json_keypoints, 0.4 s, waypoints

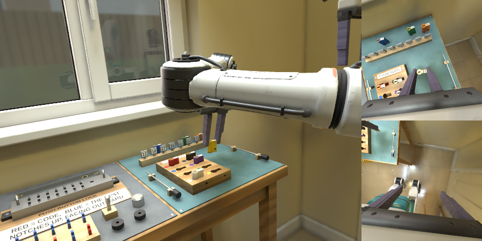R 303 -205 1145, 0 0 -100, 0 -100 0, 128. L 574 128 919, 30 -5 -95, -18 -98 -1, 33. Base. Camera -37 627 1174, 83 -52 -22, -55 -83 -9
{"right": {"points": [303.5, -204.7, 1265.2, 303.3, -130.5, 1145.2, 303.4, -278.5, 1145.1]}, "left": {"points": [538.5, 134.0, 1033.3, 569.6, 102.5, 918.7, 579.3, 154.2, 919.2]}, "base": [0.0, 0.0, 0.000]}

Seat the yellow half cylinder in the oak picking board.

{"right": {"points": [303.4, -204.7, 1265.1, 303.3, -130.6, 1145.2, 303.4, -278.6, 1145.1]}, "left": {"points": [455.1, 186.6, 1050.5, 490.5, 179.2, 935.6, 491.2, 199.2, 936.3]}, "base": [0.2, 0.0, 0.001]}
